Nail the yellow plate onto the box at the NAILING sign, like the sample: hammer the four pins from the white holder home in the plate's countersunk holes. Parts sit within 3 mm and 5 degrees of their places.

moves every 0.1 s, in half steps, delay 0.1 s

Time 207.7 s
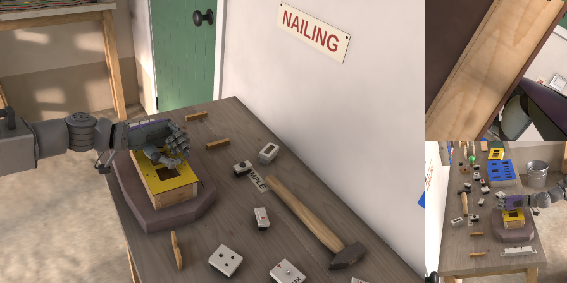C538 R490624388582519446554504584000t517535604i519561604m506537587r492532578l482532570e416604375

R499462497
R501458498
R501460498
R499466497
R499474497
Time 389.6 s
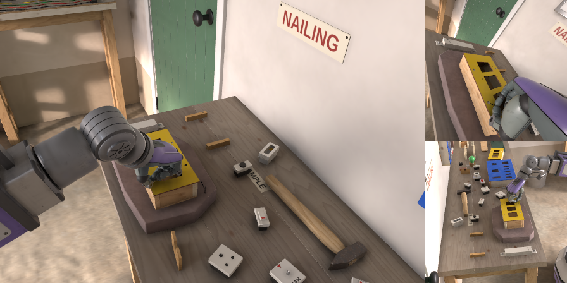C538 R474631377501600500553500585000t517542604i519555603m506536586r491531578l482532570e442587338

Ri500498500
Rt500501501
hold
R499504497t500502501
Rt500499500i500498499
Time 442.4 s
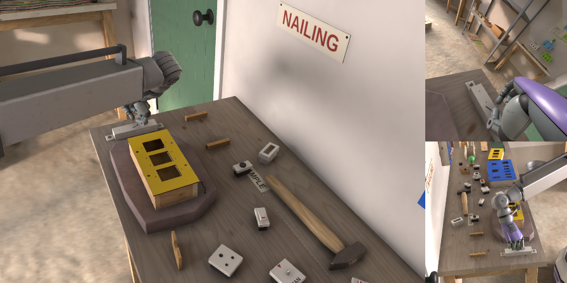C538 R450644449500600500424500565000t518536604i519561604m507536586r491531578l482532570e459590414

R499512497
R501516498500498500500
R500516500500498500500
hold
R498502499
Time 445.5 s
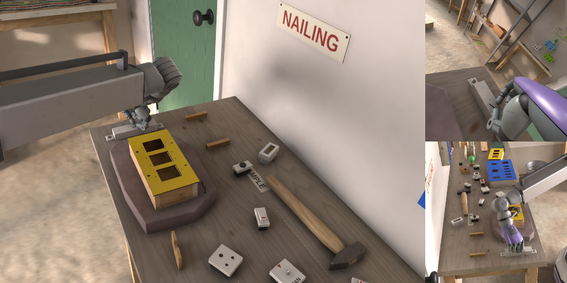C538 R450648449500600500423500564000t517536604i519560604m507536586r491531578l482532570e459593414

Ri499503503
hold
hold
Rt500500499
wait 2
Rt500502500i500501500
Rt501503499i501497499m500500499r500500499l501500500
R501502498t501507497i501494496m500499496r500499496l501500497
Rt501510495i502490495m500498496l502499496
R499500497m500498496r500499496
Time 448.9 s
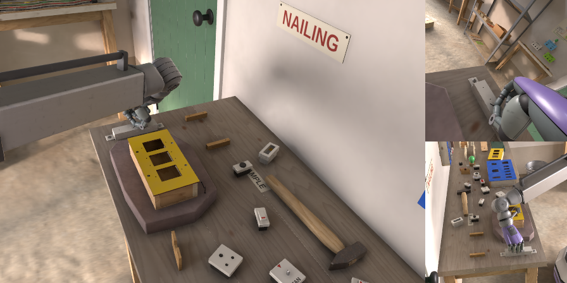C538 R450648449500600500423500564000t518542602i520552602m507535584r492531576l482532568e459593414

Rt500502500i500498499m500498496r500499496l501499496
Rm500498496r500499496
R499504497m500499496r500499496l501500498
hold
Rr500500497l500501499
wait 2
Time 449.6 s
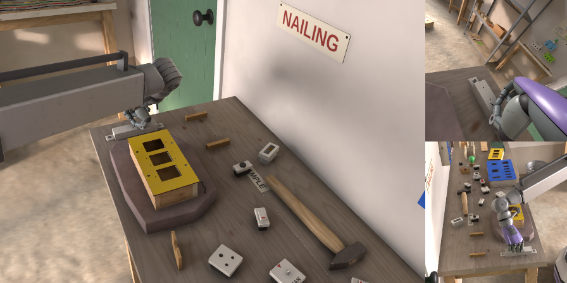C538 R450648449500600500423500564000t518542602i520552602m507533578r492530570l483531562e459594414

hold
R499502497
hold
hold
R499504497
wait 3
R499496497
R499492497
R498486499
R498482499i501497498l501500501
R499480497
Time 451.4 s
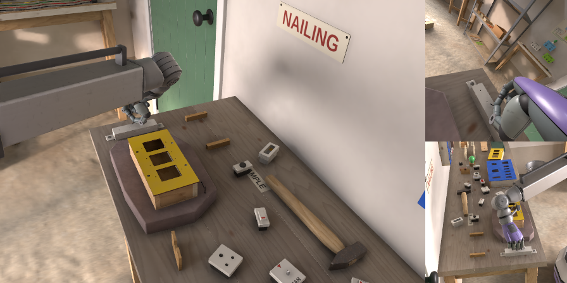C538 R450644449500600500423500564000t518542602i521552602m507533577r492530570l483531562e459590414

hold
hold
hold
R501496498m500500502r499500500l500500502
Rm500500503r499500501l500500503
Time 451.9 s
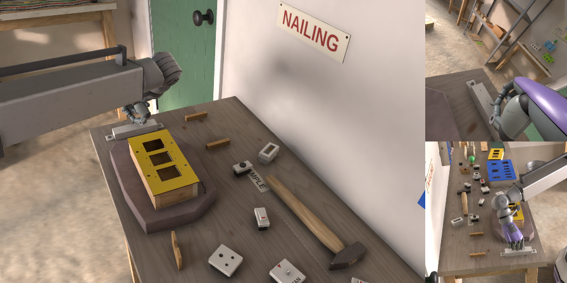C538 R450645449500600500423500564000t518542602i521552602m507534576r492530570l483531562e459590414

Rm500500503r500500502
Rm500501503l501501503
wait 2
Rm499499504
Rm499503508
Rm499505509
Rm499506509
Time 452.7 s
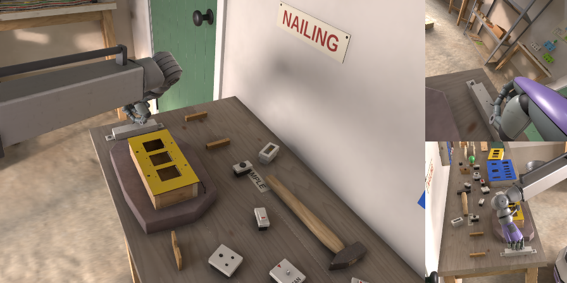C538 R450644449500600500423500564000t518542602i521552602m506534584r492530573l483532565e459590414

Rm499506509
Rm500507509
Rm500507509
Rm500508508
Rt500502499m499508508
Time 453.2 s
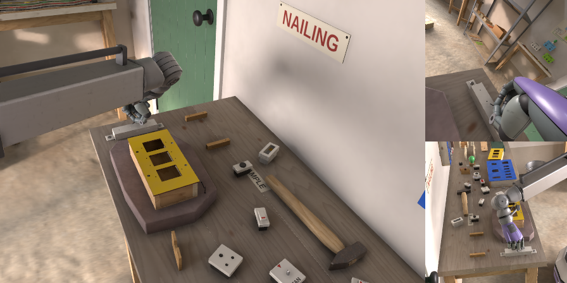C538 R450644449500600500423500564000t518542603i521552602m506544598r492530573l483532565e459590414

hold
hold
R499494497500508500500
R499490497500516500500
R499484497500528500500
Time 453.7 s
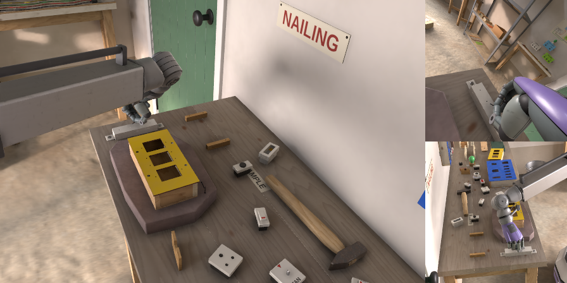C538 R450644449500600500424500565000t518542603i521552602m505552606r492530573l483532565e459590414

R499480497502534501500
R498476496502538501500
R499476497500540500500
R498476499500540500500
R498476499500540500500
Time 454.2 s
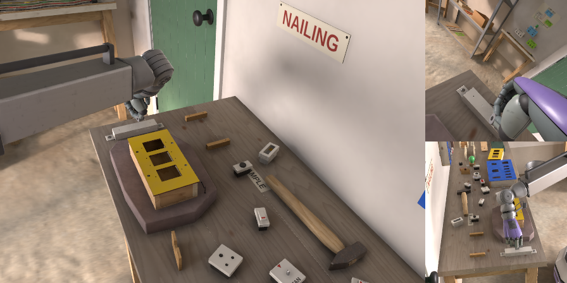C538 R450640449499600500445500584000t518542603i521552602m505552606r492530573l483532565e454586408

R498472499501538498500
R499466497501538498500
R499458497500538500500
R499452497500538500500
R499450497500540500500
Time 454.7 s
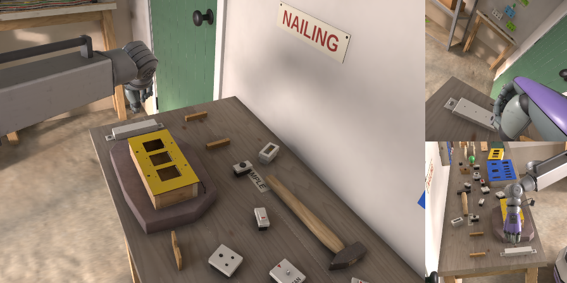C538 R450633449500600500476500597000t518542603i521552602m505552606r492530573l483532565e446580402

R499452497501538498500
R499450497501538498500
R498452496501538498500
R499454490499540497500
R502456482498538496500
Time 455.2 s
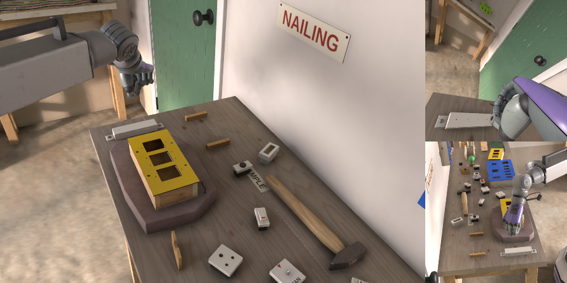C538 R450621449500600500510500600000t518542603i521552602m505552606r492530573l483532565e437570400

R505462467496536492500
R509470451494534487500
R512482427489530481500
R514490409485524476500
R517496401483522475500
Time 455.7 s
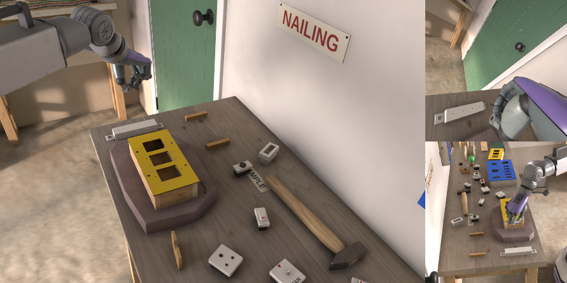C538 R452613439508600495539501592000t518542603i521552602m505552606r492530573l483532565e428563393

R517500398483520475500
R517502398483520475500
R518502397482520473500
R519500398482520473500
R519500398482520473500
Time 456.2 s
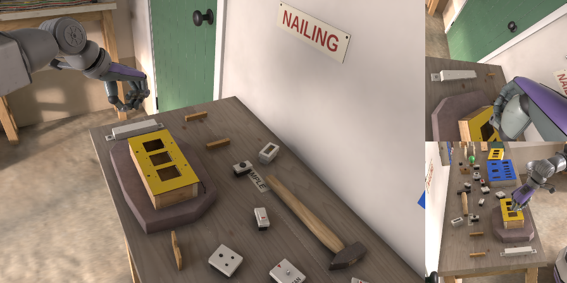C538 R457613414526594479556503583000t518542603i521552602m505552606r492530573l483532565e418564378

R518502404483520475500
R515502412484518477500
R512502431486514481500
R510502456491510489500
R507502478494506494500
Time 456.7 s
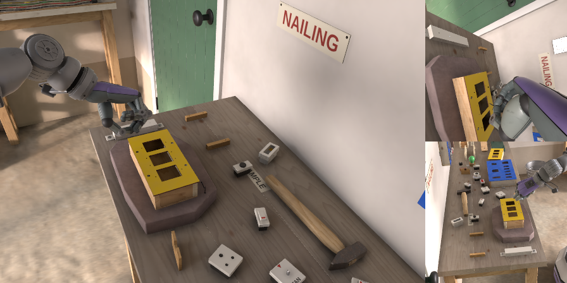C538 R462613392539584463568500573000t518542603i521552602m505552606r492530573l483532565e412568367

hold
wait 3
R499498497
hold
Re500500500
Re500502500
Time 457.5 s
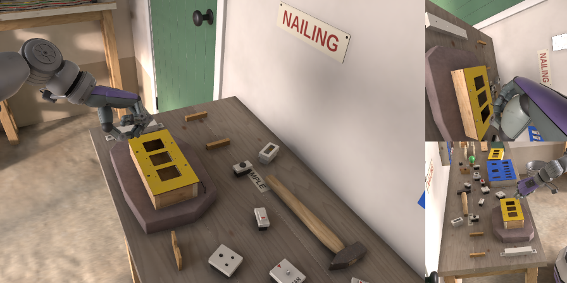C538 R463613389541582460570500571000t518542603i521552602m505552606r492530573l483532565e411569366

Re500504500
Re500504500
R501496498e500504500
Re499504502
Re500506500
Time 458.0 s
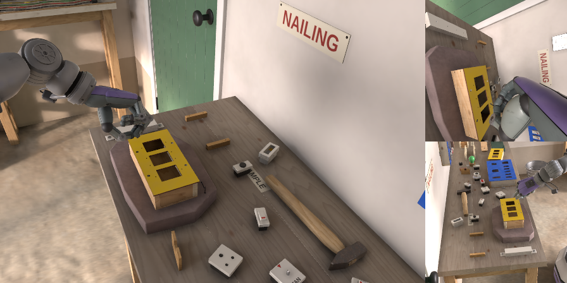C538 R463613389541582460570500571000t518542603i521552602m505552606r492530573l483532565e411569366

R499496497e500506500
Re498508499
R498498496e498510499
Re498508499
Re500508500
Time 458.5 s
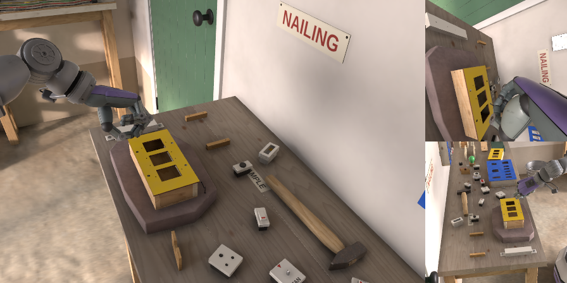C538 R462613389541582460570500571000t518542603i521552602m505552606r492530573l483532565e411571366

Re500510500
Re502510501
Re502510501
Re502510501
Re502510501
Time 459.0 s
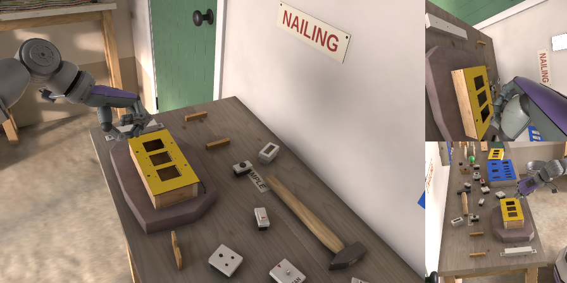C538 R462613389541582460570500571000t518542603i521552602m505552606r492530573l483532565e411574366

Re501510503
Re501510503
Re501508503
R499500497e502508501
Re502508501
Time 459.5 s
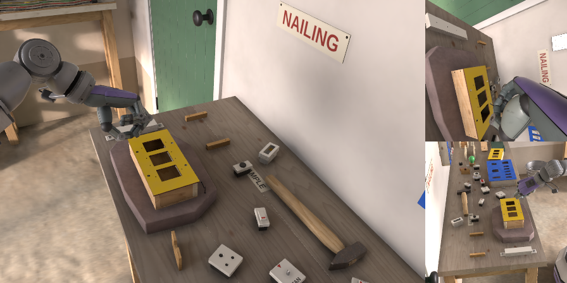C538 R462613389541582460570500571000t518542603i521552602m505552606r492530573l483532565e412576367

Re501510503
R501500498e501508503
Re503506502
Re499504502
hold
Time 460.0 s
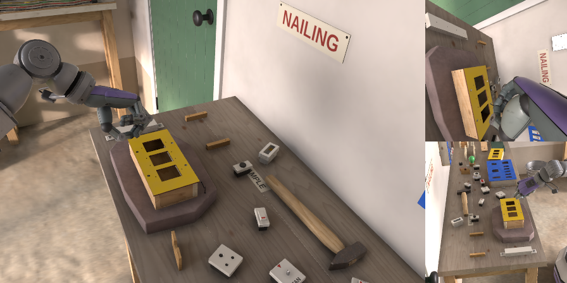C538 R462613389541582460570500571000t518542603i521552602m505552606r492530573l483532565e412578367

Re499504502
hold
R499502497
hold
hold
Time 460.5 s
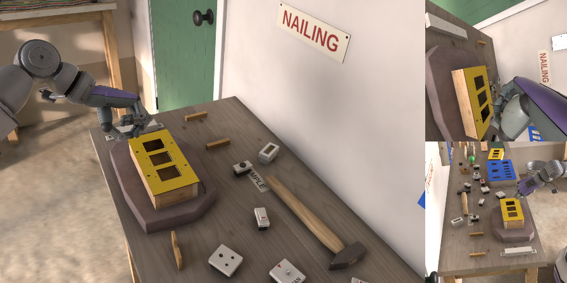C538 R462613389541582460570500571000t518542603i521552602m505552606r492530573l483532565e412578367

hold
R503500495494500494500
R505502492488500490500
R509506487480500482500
R511508483477502477500
R514508483474502474500
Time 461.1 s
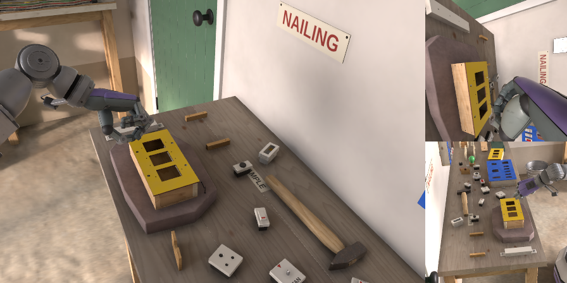C538 R464614387547574452570501571000t518542603i521552602m505552606r492530573l483532565e411581369

R514508483473502472500
R514508483472502474500
R512510482472502474500
R513510480472502474500
R513510480473502472500
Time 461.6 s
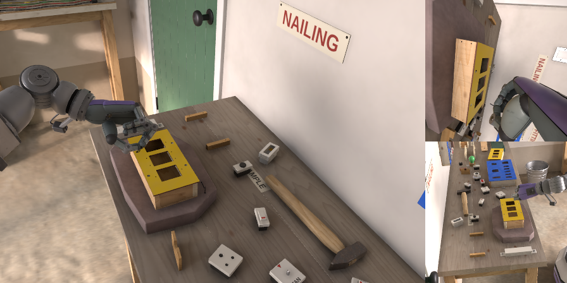C538 R468615383560549437572501569000t518542603i521552602m505552606r492530573l483532565e407591372

R515512481473502472500
R514514483473502475500
R509524487480502482500
R505532492
R501534496497500498500
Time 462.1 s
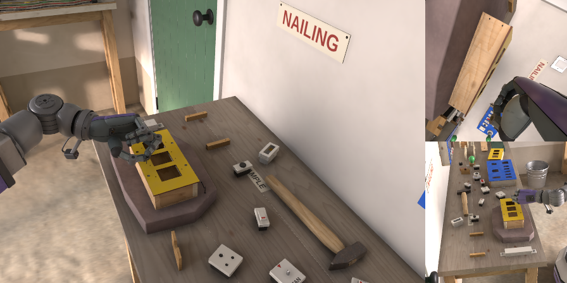C538 R471619379566522428573501568000t518542603i521552602m505552606r492530573l483532565e406604373

R499528497
hold
R501504498
hold
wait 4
Rm500494500
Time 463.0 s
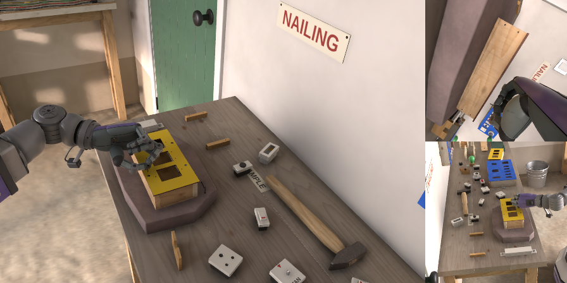C538 R471623379566521428573502568000t518542603i521552602m505552606r492530573l483532565e406609373

hold
Rm500494500
Rm500494500
Rm500494500
Rm500494500
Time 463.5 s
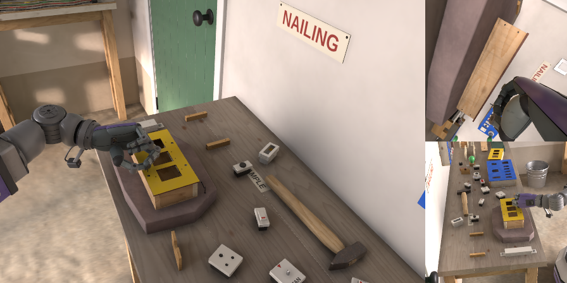C538 R471623379566521428573502568000t518542603i521552602m505544606r492530573l483532565e406609373

hold
hold
hold
Rm500499502l501497501
hold
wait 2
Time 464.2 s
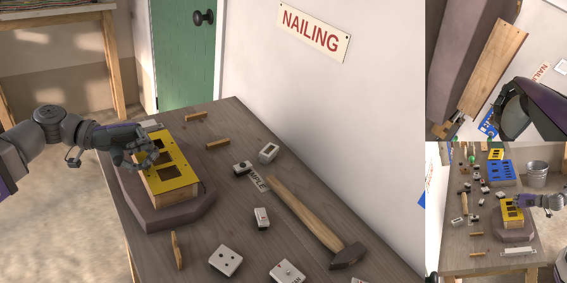C538 R471623379566521428573502568000t518542603i521552602m505540609r492530573l483529565e406609373

hold
hold
hold
hold
hold
hold
hold
hold
hold
hold
hold
hold
Rm500502503
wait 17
R499500497502500494500
R499502497502500487500
R501504496501500484500
R501504496501500484500
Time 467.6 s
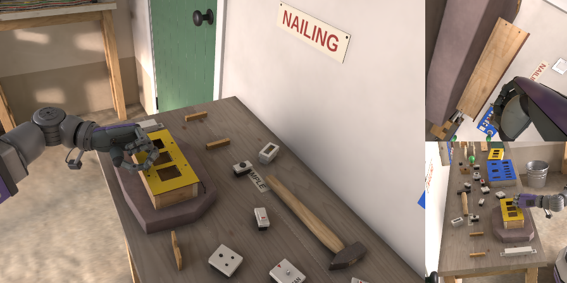C538 R471623378567519428573499568000t518542603i521552602m505542612r492530573l483528565e406611373

hold
R499500497501500496500
hold
hold
hold
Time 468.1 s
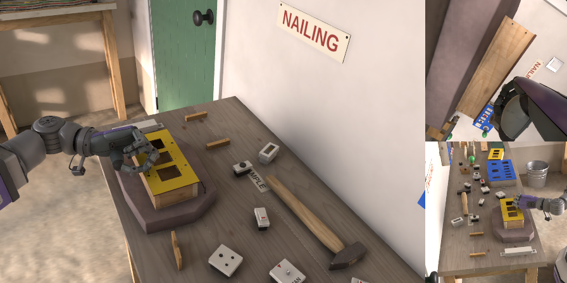C538 R471624378568514428573493568000t518542603i521552602m505542612r492530573l483528565e405615372

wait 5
R502500497
hold
hold
hold
R498496499
R498494499
R499492497
R501492498
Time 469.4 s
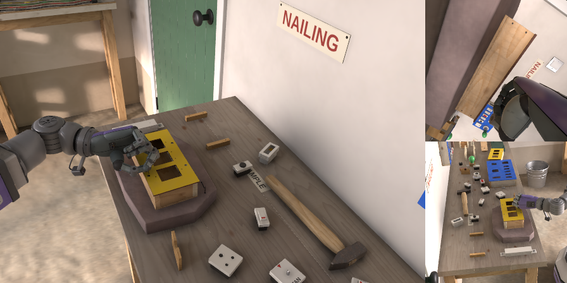C538 R471624378568514428573493568000t518542603i521552602m505542612r492530573l483528565e405615372

R501494498
hold
hold
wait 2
R499524497
R499544497
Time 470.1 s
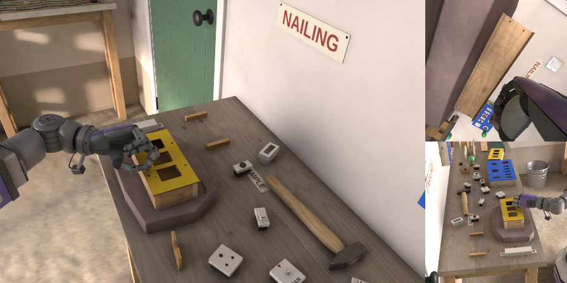C538 R471623378568514428573493568000t518542603i521552602m505542612r492530573l483528565e405614372

R499538497
Rm500501501
R503504499m500502502
R503492499m500503503
R503492499m499504504
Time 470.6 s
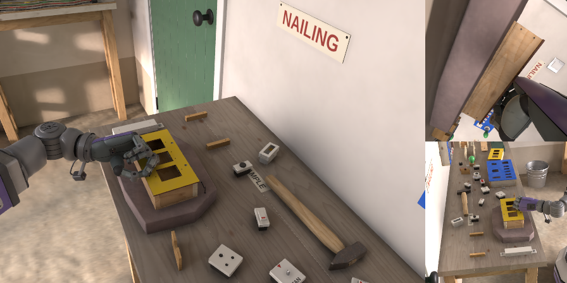C538 R471627378568514428573492568000t517543602i521553602m505541612r492530573l483528565e405618372

Rm499505503
hold
Rm500501499
Rm501497496
Rm501493494
